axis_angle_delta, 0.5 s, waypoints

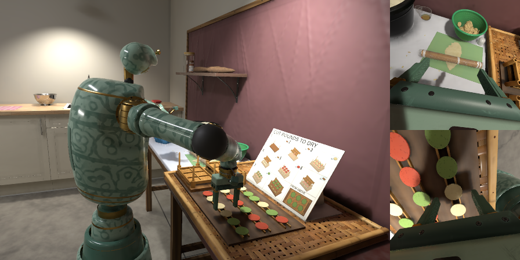R 391 -313 84, -2 0 -100, -100 0 2, 72. L 461 403 203, 77 4 -64, 5 -100 -1, 110. Base. Camera -45 -1102 563, 35 91 -21, 93 -35 3

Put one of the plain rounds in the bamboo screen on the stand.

right position: 0.1 -0.3 -2.6
left position: -0.1 0.0 0.0; rotation: -0.51 -0.73 -0.45 0.7
base: 0.0 -0.1 0.1
